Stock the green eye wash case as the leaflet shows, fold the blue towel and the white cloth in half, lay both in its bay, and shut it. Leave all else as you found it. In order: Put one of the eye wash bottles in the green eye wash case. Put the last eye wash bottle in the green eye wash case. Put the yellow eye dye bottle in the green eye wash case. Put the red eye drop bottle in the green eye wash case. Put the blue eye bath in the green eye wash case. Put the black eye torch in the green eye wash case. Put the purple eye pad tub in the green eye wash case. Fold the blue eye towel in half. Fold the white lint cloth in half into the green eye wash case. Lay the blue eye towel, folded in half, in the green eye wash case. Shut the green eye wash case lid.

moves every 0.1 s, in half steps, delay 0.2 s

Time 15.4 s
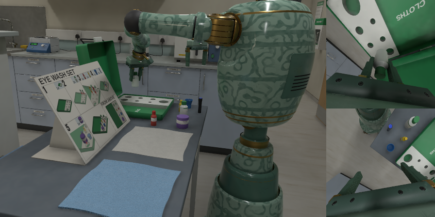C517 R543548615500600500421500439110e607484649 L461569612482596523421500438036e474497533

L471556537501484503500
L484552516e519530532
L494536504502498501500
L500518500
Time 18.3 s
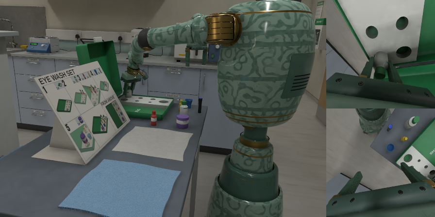C517 R543548615500600500421500439110e608484649 L453592624478595520433500426036e483513548

L501514498
L500500500
L501500498
hold
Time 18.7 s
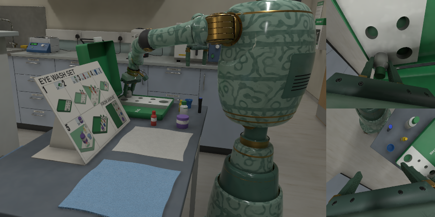C517 R544548615500600500421500439110e608484649 L453593625478595521433500426036e483513549

hold
hold
hold
L501500498498500499514
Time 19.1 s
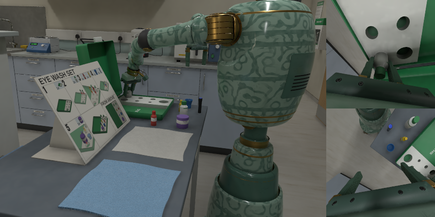C517 R544548615500600500421500439110e608484649 L453593625478595521433500426036e483513549

hold
hold
hold
L500494500
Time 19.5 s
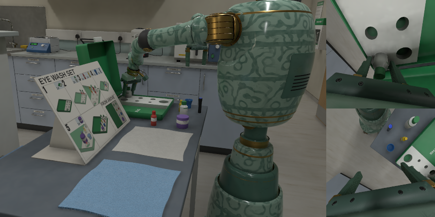C517 R543548615500600500421500439110e608484649 L453593624478596520433500426050e483513549

L503482499
L505464497
L506440494
L511424491502502501500
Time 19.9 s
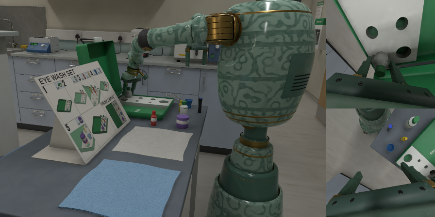C517 R543548615500600500421500439110e608484649 L453589624478596520433500426050e482511548

L523424480500514500500
L537438470500528500504
L552468458500542500500e471470440
L561492451498552499506
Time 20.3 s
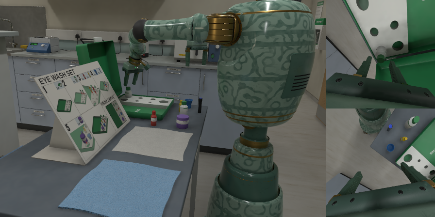C517 R543548615500600500421500439110e608484649 L458575620480595522426500433050e477501539

L564504446499558497500
L567506444499560497500
L567506444499558497500
L569506445498558499504
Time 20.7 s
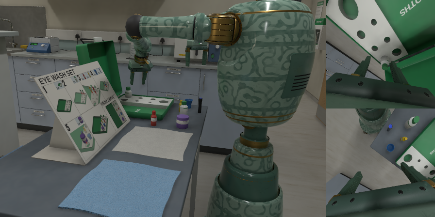C517 R543548615500600500421500439110e608484649 L471574609490595528406500467056e472500525

L570506443498560499500
L570506443499560497500
L568506442499558497500
L568506442499560497505e498502461
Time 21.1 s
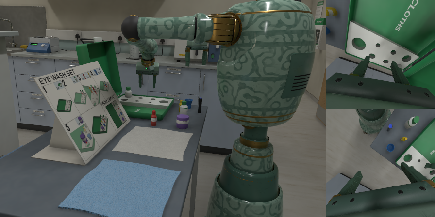C517 R543548615500600500421500439110e608484649 L485575597502596529400500509060e470501513

L568506440498560499500e498500461
L568504440500558500500e501502471
L568506440498558499500
L566504442499558497504
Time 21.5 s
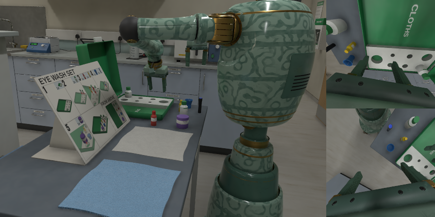C517 R543548615500600500421500439110e608484649 L499577585514596526413499549065e470502505

L566506440499558497500
L564504441498558499500
L564504441498556499500
L557504447498550499503
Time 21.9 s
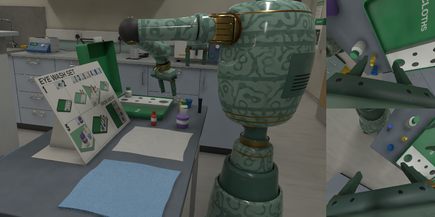C517 R543548615500600500421500439110e608484649 L513578573523596517441500581069e470503501

L545504458500540500500
L530502472501528498500
L515500486499514497500
L506500496498504499500
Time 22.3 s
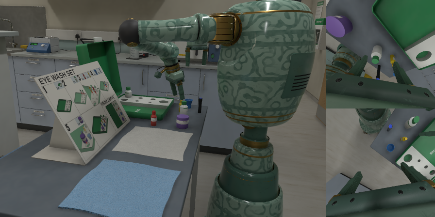C517 R543548615500600500421500439110e608484649 L523578564528596510467500595072e471504500

hold
hold
L502508501500500500497
L506520500
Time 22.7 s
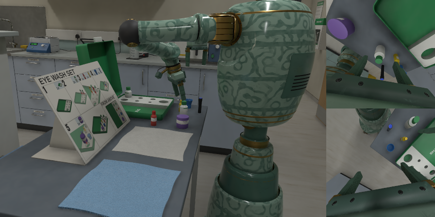C517 R543548615500600500421500439110e608484649 L523579563528596508469501595072e470505500

L514536503502500501496
L518548502502500501490
L520552503
L518550502
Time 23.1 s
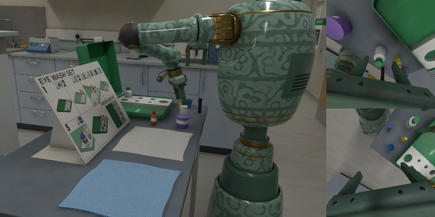C517 R543548615500600500421500439110e608484649 L526585564528596509469500595059e471509503

L514540503
L510526501e501510515
L504512499
L503504499500500500497
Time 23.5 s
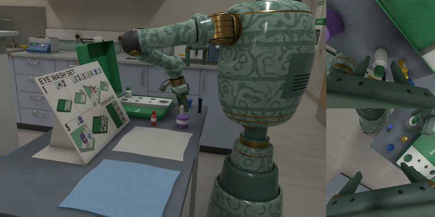C517 R543548615500600500421500439110e608484649 L529594564528595509469500595059e471514507

hold
L500498500500500500475
hold
hold
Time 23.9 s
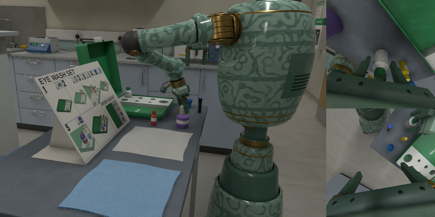C517 R543548615500600500421500439110e608484649 L529595564528595509469500595037e471514508

hold
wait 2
L500486500
L496470501500498500500
L481450506500490500500
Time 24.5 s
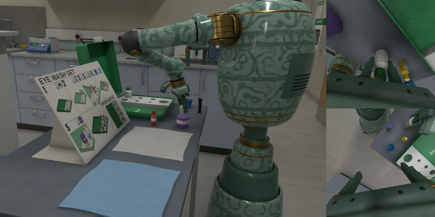C517 R543548615500600500421500439110e608484649 L529594564528595509469500595036e471513507

L463440515500480500500
L439450532500468500500
L418466549500454500500
L408478556500446500500
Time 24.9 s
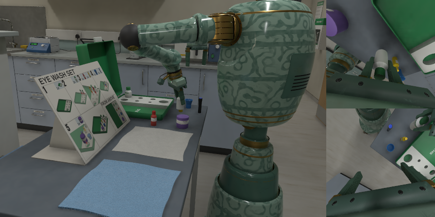C517 R543548615500600500421500439110e608484649 L521583568527596513456500590036e470507503

L405482557502444501500
L403484556502444501500
L406484555502444501500
L406484555501444503500e499488523
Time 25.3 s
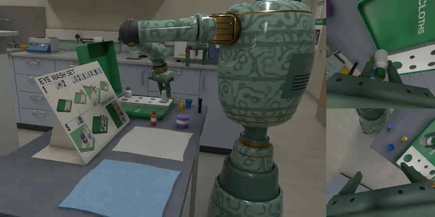C517 R543548615500600500421500439110e608484649 L501579580520595522425500566036e470504502

L404484555501444503500e499484529
L401482556501444503500
L404484555500444500500
L404484555500444500500
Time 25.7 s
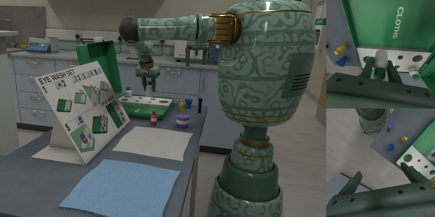C517 R543548615500600500421500439110e608484649 L481576592509595529405500530036e470501507

L404484555501444503500
L406490553501446504500
L412500549501448503500
L433528537499460502500
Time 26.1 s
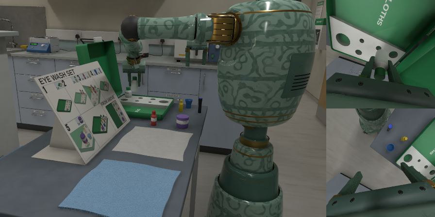C517 R543548615500600500421500439110e607484649 L460573603497595530400500490036e471501518

L456550523499474502500
L480552510499488502500
L493536502501496503500e504514514
L501520498
